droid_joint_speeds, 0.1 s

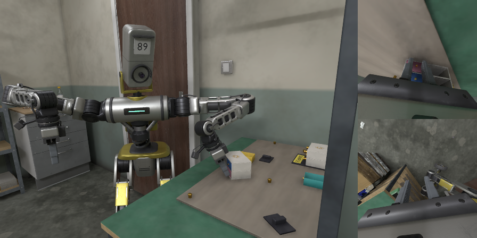R joints 136 65 -124 122 110 -88 115, 349 -270 154, 0 0 -100, -89 -45 0, 36. L joints 105 77 -118 135 69 -99 -31, 299 367 32, 0 42 -91, -100 0 0, 22. Torso joints 297. Base. Camera 1082 121 434, -97 7 -21, 8 100 -3

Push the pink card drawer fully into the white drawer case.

[0.00, 0.01, 0.00, 0.00, 0.00, 0.00, -0.01, 0.67, -0.01, -0.22, 0.08, 0.07, 0.16, -0.07, 0.25, 0.80, 0.000, 0.000, 0.000, 0.00]
